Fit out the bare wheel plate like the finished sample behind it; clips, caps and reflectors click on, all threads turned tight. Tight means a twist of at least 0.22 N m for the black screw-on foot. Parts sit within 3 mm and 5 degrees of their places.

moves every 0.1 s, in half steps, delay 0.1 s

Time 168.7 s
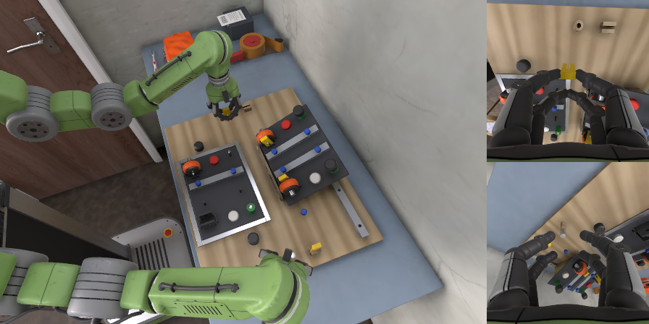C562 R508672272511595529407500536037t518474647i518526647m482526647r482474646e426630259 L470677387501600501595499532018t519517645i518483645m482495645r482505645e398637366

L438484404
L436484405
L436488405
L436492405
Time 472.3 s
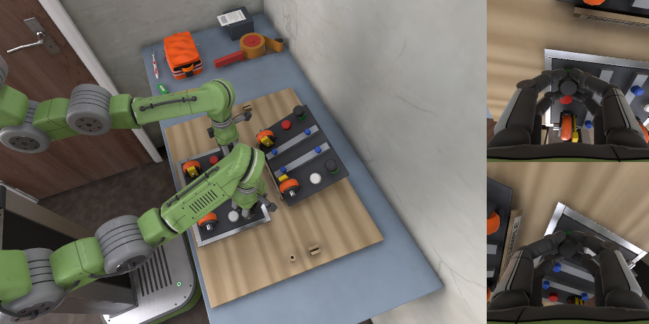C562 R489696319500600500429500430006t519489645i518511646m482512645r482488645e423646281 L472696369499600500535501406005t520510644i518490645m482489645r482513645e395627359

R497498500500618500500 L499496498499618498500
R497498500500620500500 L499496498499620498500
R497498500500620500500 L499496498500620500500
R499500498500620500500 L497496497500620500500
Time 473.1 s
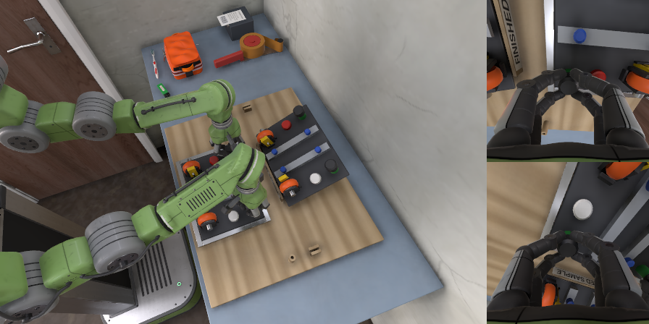C562 R489696319500600499445500583005t519490645i518511646m482512645r482488645e422637281 L472696369500600500401500483004t520510644i518490645m482489645r482513645e395634358

R499498498500620500500 L497496500500620500500
R499498498500620500500 L497496500500620500500
R499498498499620498500 L497496500500618500500
R499500498500620500500 L497498500501618502500
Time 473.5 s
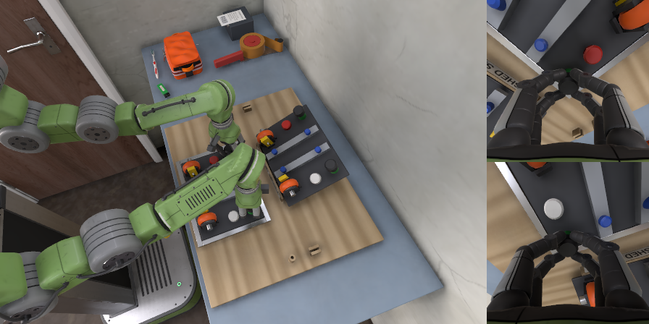C562 R489696319500600500515500599005t519490645i518511645m482512645r482488645e422634280 L472696369500600500416500554004t520510644i518490645m482490645r482513645e395636358

R499500498500620500500 L497498500501620502500
R497500497500620500500 L498498501500620500500
R497500497498620501500 L498498501500618500500
R497500497498620501500 L498498501500618500500
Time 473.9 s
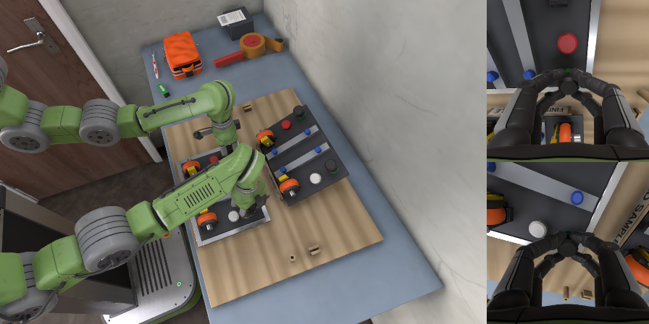C562 R489696319500600500584500555004t520490645i518511645m482512645r482488645e422630280 L472696369500600500483500599004t520510644i518490645m482490645r482513645e395639358

R497500497500620500500 L498498501500620500500
R496500498500618500500 L498498501500620500500
R496500498500620500500 L498498501500620500500
R497500500498620501500 L500498503502620499500
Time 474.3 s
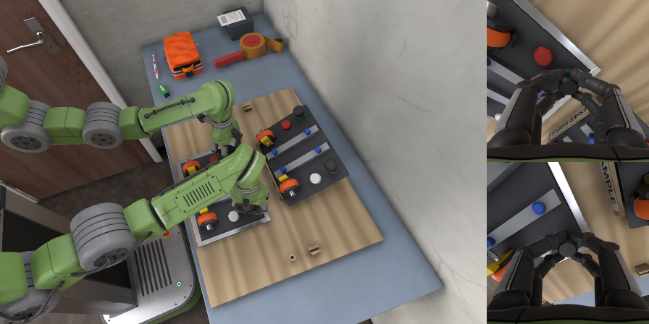C562 R489696319500600500597500474004t520490645i518511645m482512645r482488645e422626281 L472696369500600500562500578004t520510644i518490645m482490645r482513645e396643359

R497502500498620501500 L501498502502620499500
R497502500500620500500 L500498500502620499500t499486493i500524486m500524487r500476487
R497502500500620500500 L500500500500620500500t499496497i500511494m500511494r500488494
R497502500500596500500 L500500500500594500500t499507501i500495500m500495500r500503500
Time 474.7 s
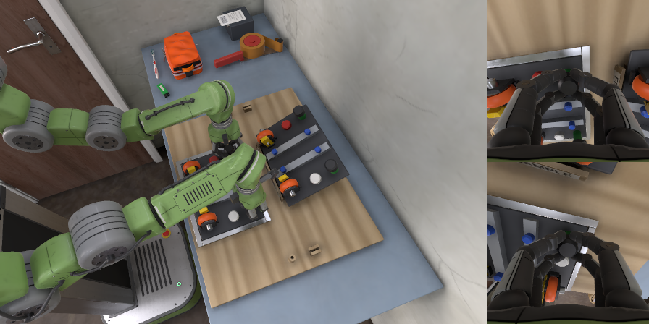C562 R489697319500600500536500407004t519491645i518510645m482512645r482488645e422624281 L472696369500600500600500495005t520510644i518489645m482489645r482513645e396647359

R497502500500550500500 L500498500500548500500t499511502i500489501m500489501r500509501
Lt499512503i500489502m500489502r500509502
R497500500500504500500 L499500498500502500500t499508502i500490502m500490502r500508502
Lt499502501i500497501m500497501r500503501
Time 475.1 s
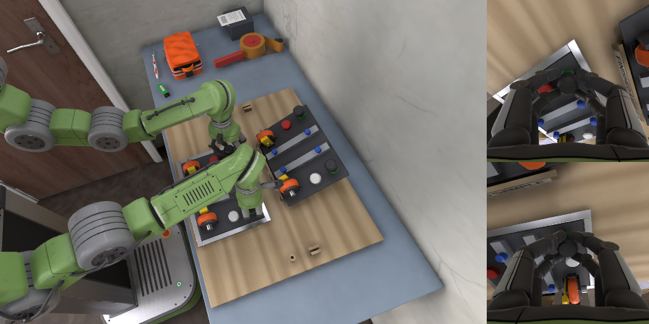C562 R489697319500600500515500401004t520490645i518510645m482512645r482488645e422624281 L472696369500600500596500473029t519523647i518478647m482478647r482522647e397647359

Lr500499500
L497498500500474500500t500498500i500502500m500502500r500499500
L497498500500428500500
L497498500500392500500
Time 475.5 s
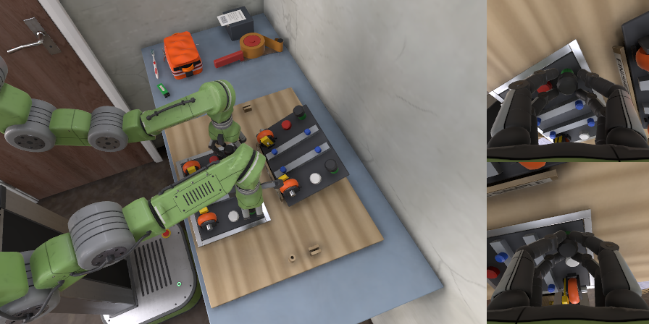C562 R489697319500600500516500401004t520490645i518510645m482512645r482488645e422624281 L472696369500600500600500494027t518521647i518478647m482478647r482522647e396646359

L498498501500378500500
L498498501502376499500
L497498500500376500500
L499498498500376500500
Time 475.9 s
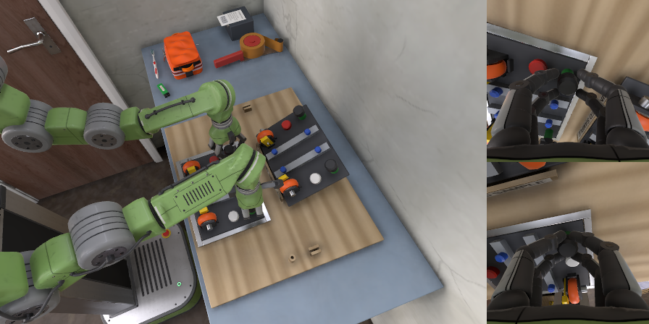C562 R489697319500600500516500401004t520490645i518510645m482512645r482488645e422624281 L472696369500600500569500572027t519521647i518479647m482479647r482522647e396643359

L499498498500376500500
L499498498500378500500
L497498500500378500500
L498496501500376500500
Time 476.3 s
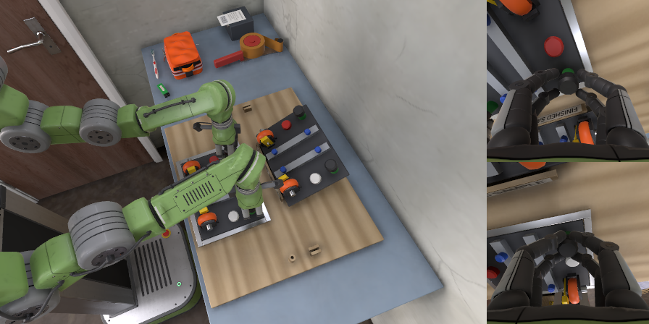C562 R489697319500600500516500401004t520490645i518510645m482512645r482488645e422624281 L472696369500600500501500600027t519521647i518479647m482479647r482522647e395640359

L498498501500376500500
L497498500500378500500t500494500i500506500m500505500r500494500e501488502
L497498500500378500500
L499496498502376499500t500494500i500506500m500506500r500494500
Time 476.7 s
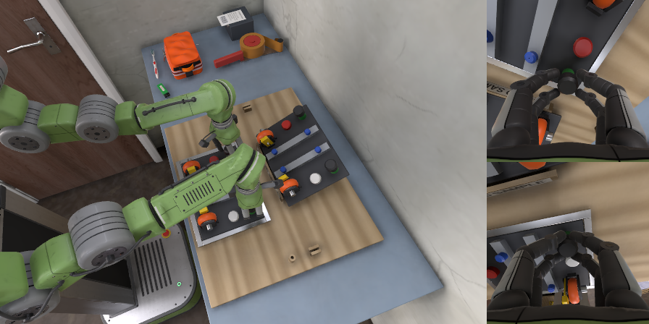C562 R489697319500600500516500401004t520490645i518510645m482512645r482488645e422624281 L472696369499600500424499566021t519518647i518481647m482481647r482519647e395636359

L500498500502376499500t500494500i500506500m500506500r500494500
L497498500500402500500t500499500i500506500m500506500r500494500
L497498500499448498500t500500499i500501499m500506499r500500499
Lt500490496i500513495m500512495r500488495
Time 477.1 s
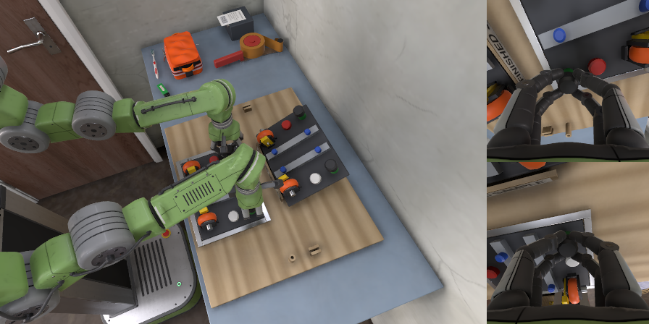C562 R489697319500600500516500401004t520490645i518510645m482512645r482488645e422624281 L472696369499600500400500497013t519515648i518486648m482485648r482514648e395632359

Lt500482492i500522489m500521489r500478489
Lt500482492i500524488m500522488r500476488
R497502500500524500500 L497498500500524500500m500522489r500477489
R497502500500562500500 L499498498500566500500
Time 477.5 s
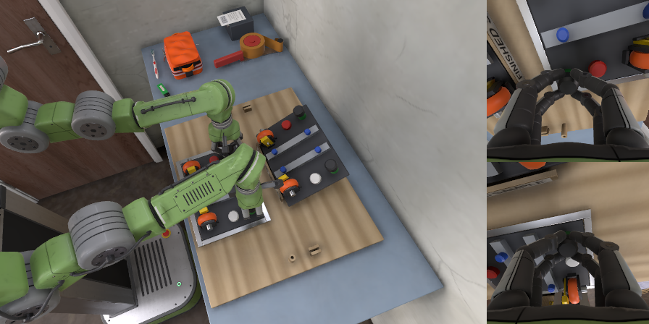C562 R489697319500600500515500401004t520490645i518510645m482512645r482488645e422624281 L472696369500600500400500495006t520510646i518488646m482488646r482512646e395632359

R497500500500570500500 L499498498500600500500
R497500500500544500500 L497498500500612500500t499484492i500525487m500524487r500475487
L497498500500614500500t499482491i500528485m500527485r500472485
L497498500500614500500t498480489i500531482m500530483r500470483
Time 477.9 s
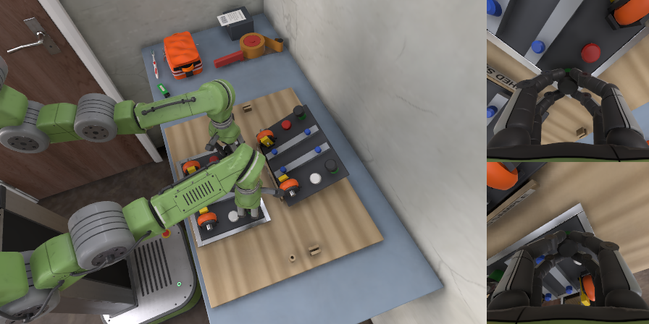C562 R489697319500600500483500402004t519490645i518510645m482512645r482488645e422624281 L472696369500600500419500559005t520509645i518488646m482488646r482512646e395635359

L497498500500614500500
L497498500500614500500
L497498500500616500500
L497498500500614500500
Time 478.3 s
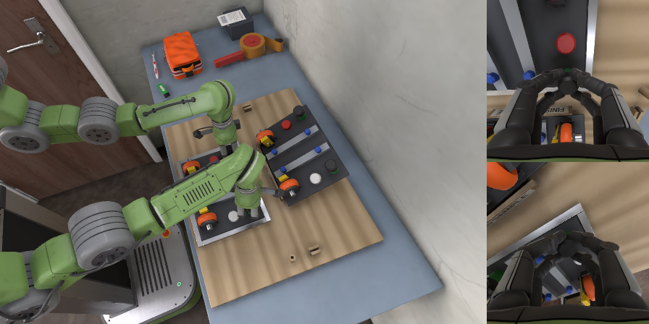C562 R489697319500600500483500401004t520490645i518510645m482512645r482488645e422624281 L472696369500600500486500599004t520509645i518489646m482489646r482512646e395638359

L498500501502614499500
L498500501502614499500
L498500501500614500500
L498500501500614500500
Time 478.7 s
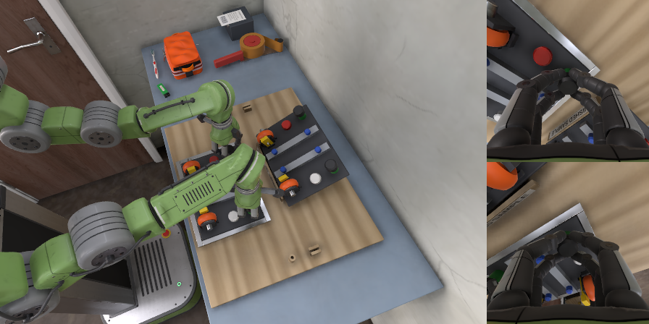C562 R489697319500600500483500401003t520490645i518510645m482512645r482488645e422624281 L472696369500600500562500579004t520509645i518489646m482489646r482511646e395641359

L498500501500614500500t499484492i500527485m500526486r500473486
L500500500500614500500t499495497i500513494m500512494r500487494
L500500500500590500500t499508501i500496500m500496500r500504500
L497500500502548499500t499513502i500490501m500490501r500510501
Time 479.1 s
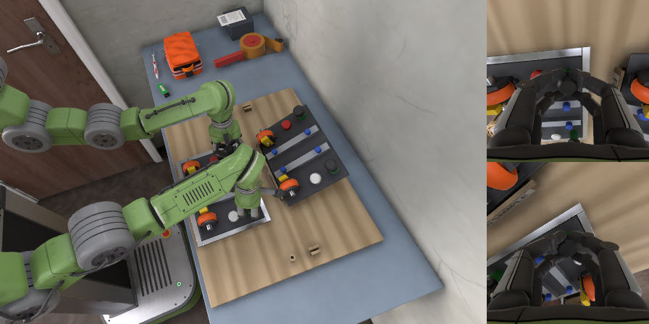C562 R489697319500600500483500402004t520490645i518510645m482512645r482488645e422624281 L472696369500600500600500506007t520510645i518487646m482487646r482513646e396644359

Re501534502 Lt498513502i500490501m500490501r500510501e504514499
Li500491501m500490501r500510501
Lt499502500i500497500m500497500r500504500
Lr500501500
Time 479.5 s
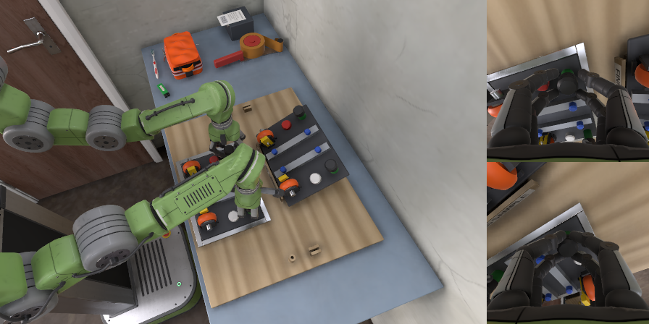C562 R489697319500600500483500402003t520490645i518510645m482512645r482488645e422629280 L472697369500600500600500499029t518523647i518478647m482477647r482523647e396646359

Lt500499500i500501500r500498500
Li500501500m500501500
L498502501
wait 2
L499498498
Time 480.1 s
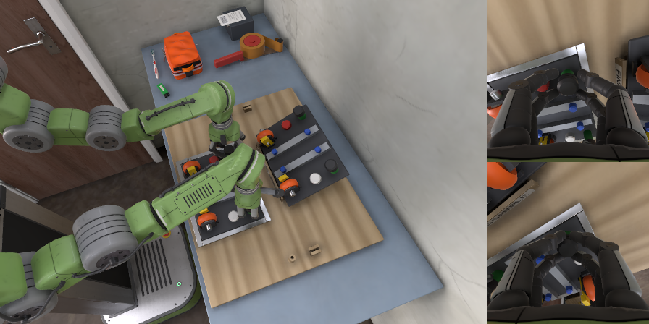C562 R489697319500600500483500402003t520490645i518510645m482512645r482488645e422629280 L472697369500600501600500500028t518522647i518478647m482478646r482521647e396646359

hold
Ri500472484
R498500501500504500500t499511494i500481490m500480490r500520490
R498498501500500500500t499498499i500498498m500497498r500503498
Rt499489501i500510501m500509501r500491501
Rt499488502i500513501m500510501r500489501
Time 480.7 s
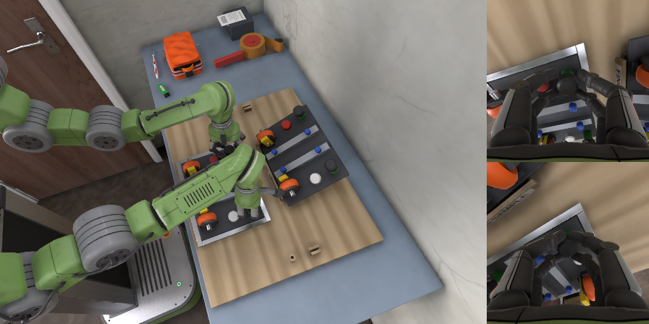C562 R489697319500600500484500401006t519488645i518511645m482513645r482488645e422629281 L472697369500600501600500500028t518522647i518478647m482478646r482521647e396646359

Rt499488502i500514502m500511502r500488502
R499498498500502500500t500495501m500506501r500493501
Rt500500501i500502500m500501500r500498500
Rt500502500i500499500m500499500r500501500
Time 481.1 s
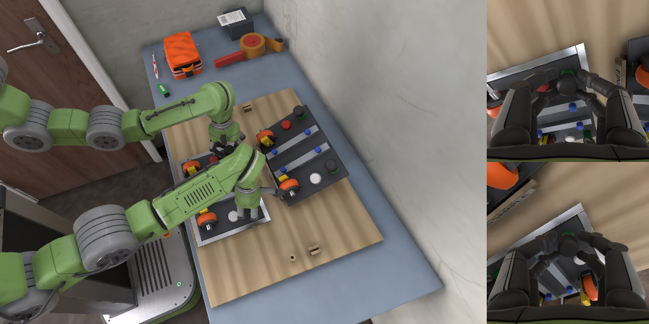C562 R489697319500600500483500401031t518476647i518523646m482523647r482477647e422629281 L472697369500600500600500500028t518522647i518478647m482478646r482521647e396646359

R497498500i500498500
hold
R497494500500482500500 L497488500500482500500
R497488500500452500500 L497468500500452500500
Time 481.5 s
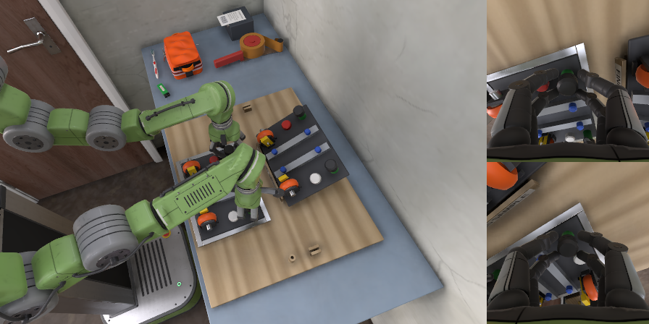C562 R489697319500600500484500401028t519478647i518522646m482522647r482478647e422629281 L472697369500600500600500500028t518522647i518478647m482478646r482521647e396646359

R499482498500428500500 L493450516496434498500
R499480498500420500500 L484440547491440495500
R497478500500422500500 L475444576487452490500
R497474503500424500500 L469452594485456489500
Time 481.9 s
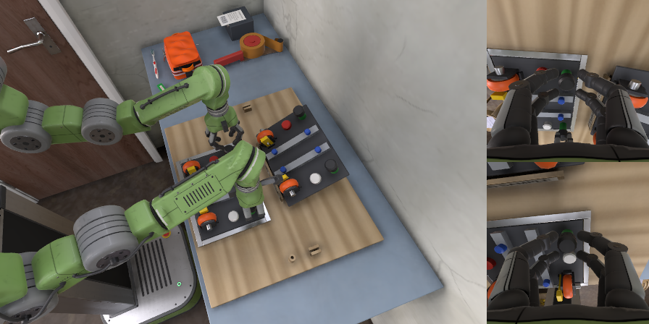C562 R489693319500600500532500405028t519478647i518522646m482522647r482478647e422629281 L470687375503600497592499540028t518522647i518478647m482478646r482521647e395641361

R491472523500438500500t500499500i500501500m500501500r500499500 L467460601485458489500
R479468556500462500500 L467464603485460489500
R468472584500482500500 L467468603487460490500
R464482598500488500500 L467470603487460490500
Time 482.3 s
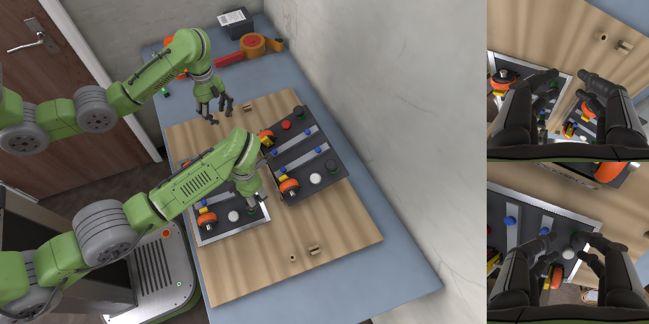C562 R485687329500600499565500424030t519477647i518523647m482523647r482477647e422626285 L464678398515598488573498568028t518522647i518478647m482478646r482521647e388637371

R464490600501490502500 L467470601488460489500
R464494600501490502500 L467470598488462489500
R463496599502490499500 L475476576491470492500
R463500599502490499500 L485486538496486495500
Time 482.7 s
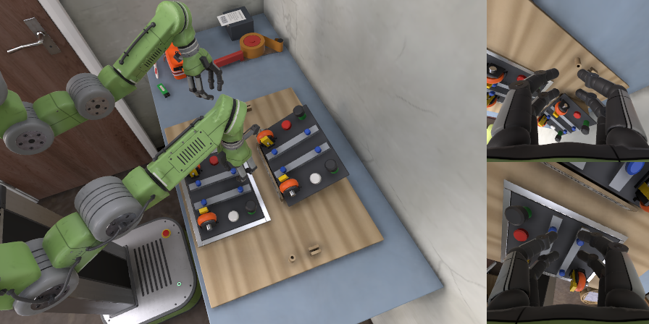C562 R479686350500600499570500429030t519477647i518523647m482523647r482477647e423623296 L458673417525595484553500585028t518522647i518478647m482478646r482521647e385634380

R466506591503490500500 L495496507499496498500
R470508577503492500500
R478514555503494500500
R485516536
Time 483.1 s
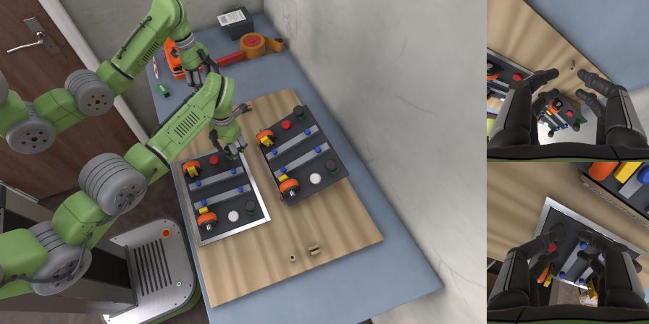C562 R473687365499600499574500433030t519477647i518523647m482523647r482477647e424621305 L458672419526595484552500586028t518522647i518478647m482478646r482521647e385634380

R493516516
hold
hold
hold
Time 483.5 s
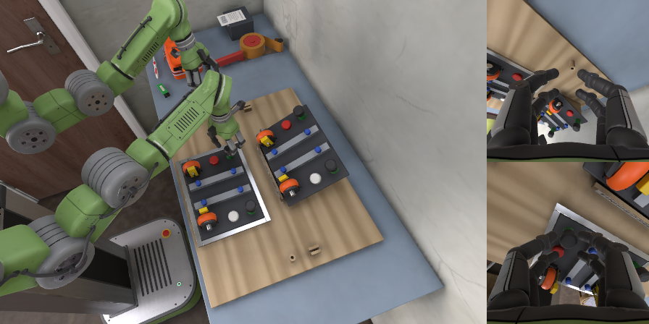C562 R472690369499600500575500434030t519477647i518523647m482523647r482477647e425621308 L458672418526595484552500585028t518522647i518478647m482478646r482521647e385634380

hold
Re501544504 Le505510503
hold
hold
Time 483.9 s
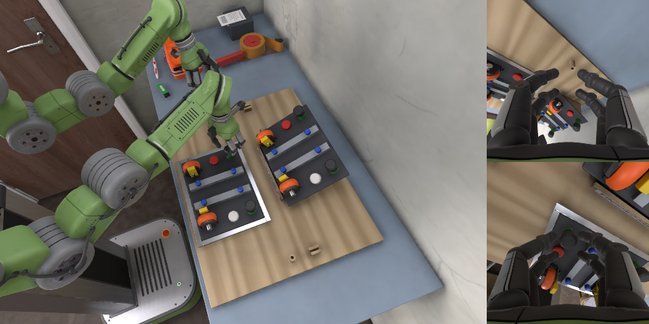C562 R472690369499600500575500433030t519477647i518523647m482523647r482477647e425621308 L458672418526595484552500585028t518522647i518478647m482478646r482521647e385635380

hold
hold
hold
R499500496 L499496496
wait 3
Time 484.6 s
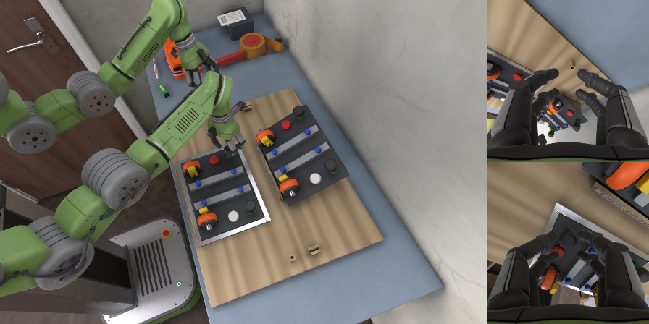C562 R472690369499600500575500433030t519477647i518523647m482523647r482477647e424622308 L458672418526595484552500585028t518522647i518478647m482478646r482521647e385635380

R499510496
R499524496t500502500i500498500m500498500r500502500
R499530496t500506499i500492498m500492498r500508498
R499524498t500501500i500498500m500498500r500502500
R499516498
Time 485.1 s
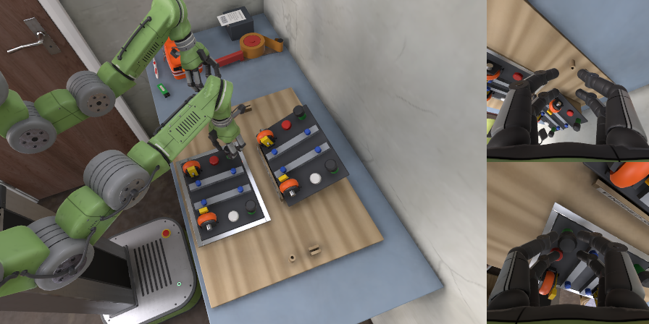C562 R472695369499600500575500433022t519481646i518519646m482519646r482481646e425624308 L458672418526595484552500585028t518522647i518478647m482478646r482521647e385635380

hold
hold
Rt500503500i500498500m500498500r500502500
Rt500505500i500495500m500495500r500505500
R499498496t500505500
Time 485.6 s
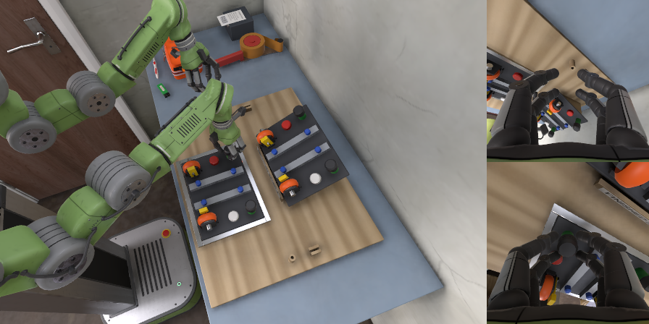C562 R472696369499600500575500433023t519480647i518519646m482520646r482480646e425624308 L458672418526595484552500585028t518522647i518478647m482478646r482521647e385635380

Rt500505500i500495500m500495500r500505500
Rt500505500i500495500m500495500r500505500
Rt500499500i500495500m500495500r500502500
Rt500499500i500501500m500498500r500499500
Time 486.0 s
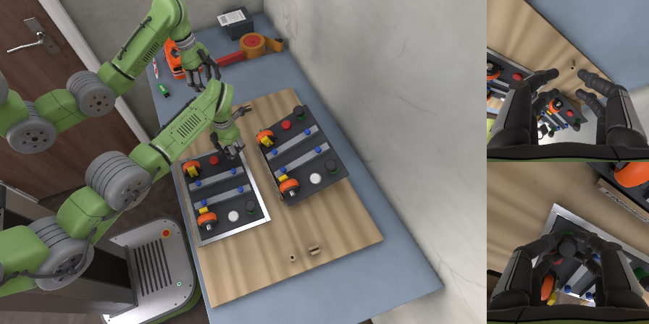C562 R472696369500600500575500433014t519484647i518515647m482514647r482485647e425624308 L458672418526595484552500585028t518522647i518478647m482478646r482521647e385635380

Rt500510496i500488495m500489495r500512495
Rt500519492i500478489m500479489r500524488
Rt500518492i500478489r500524489
Ri500479490m500481491r500521490
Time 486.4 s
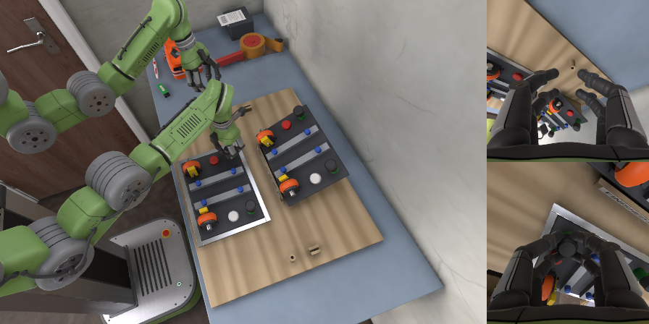C562 R472696369499600500575501433009t519487646i518512646m482511645r482488645e425624308 L458672418526595484552500585028t518522647i518478647m482478646r482521647e385635380

L499498496
Ri500479490
hold
hold
R499498498500536500500
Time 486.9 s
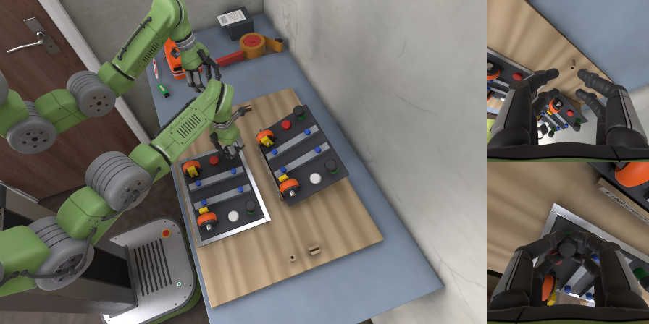C562 R472697369499600500575501433008t520488646i518512646m482510645r482488645e425624308 L458672418526595484552500585028t518522647i518478647m482478646r482521647e385635380

R499498498500572500500t499511496i500484493m500486494r500515494
R499500498499590498500t500504499i500494498m500495498r500505498
R500502497499584498500t500499500i500501500m500501500r500499500
R500502497500556500500t500499500i500501500r500499500
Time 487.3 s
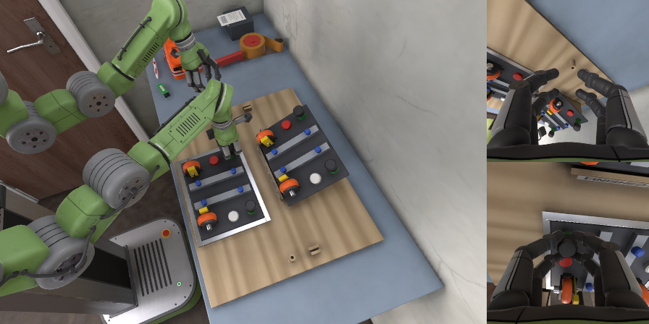C562 R472696369500600500536500407010t520487646i518513646m482512646r482487646e425622308 L458672418526595484552500585028t518522647i518478647m482478646r482521647e385635380

Rt500498500i500502500m500501500r500498500
Rt500498500i500502500m500502500r500498500
R500502497500500500500t500494500i500506500m500506500r500493500
Rt499493500i500507500m500508501r500492501
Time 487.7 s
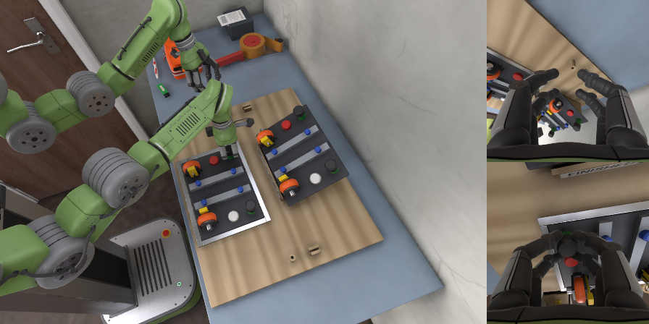C562 R472697369500600500520500402015t520484646i518515646m482514646r482486645e425622308 L458672418526595484552500585028t518522647i518478647m482478646r482521647e385635380

R499500498500476500500i500506500m500508501r500491501
R497498497500430500500m500504501r500496501
R497498497500396500500t499500500r500499500
R497498497500384500500r500501500
